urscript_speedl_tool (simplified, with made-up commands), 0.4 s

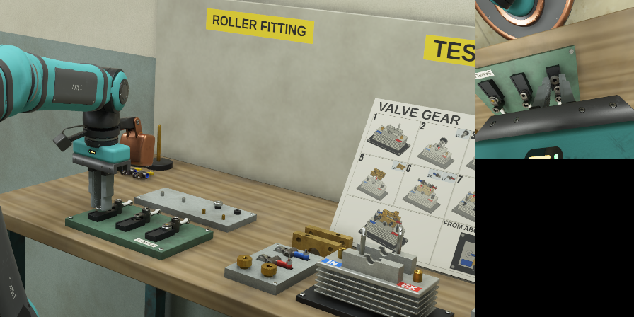R -238 503 1466, 0 100 0, -81 0 59, 18. Camera 551, 2 26 96, 100 -6 0

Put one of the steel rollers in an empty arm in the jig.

speedl(in_tool([-0.021, -0.001, 0.017, 0.00, 0.00, 0.00]), a=5)
rq_move(255)
